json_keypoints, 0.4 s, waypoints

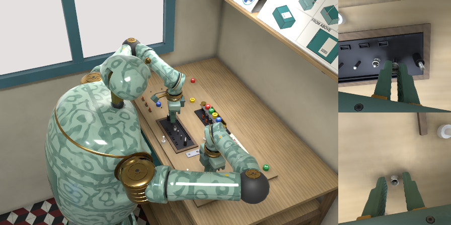R 430 -132 31, -1 -1 -100, 0 -100 1, 25. L 419 182 60, 0 0 -100, 33 94 0, 10. Base. Camera -89 -834 1080, 33 68 -65, 91 -41 2
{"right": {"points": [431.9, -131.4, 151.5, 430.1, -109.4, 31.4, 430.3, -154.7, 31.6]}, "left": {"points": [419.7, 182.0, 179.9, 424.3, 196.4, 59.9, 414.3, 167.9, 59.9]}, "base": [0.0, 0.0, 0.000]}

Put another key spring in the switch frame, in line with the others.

{"right": {"points": [432.0, -130.6, 150.1, 430.3, -121.0, 30.1, 430.4, -141.2, 30.1]}, "left": {"points": [419.7, 182.5, 175.2, 422.2, 192.2, 55.2, 415.5, 173.3, 55.2]}, "base": [-0.1, 0.0, 0.000]}
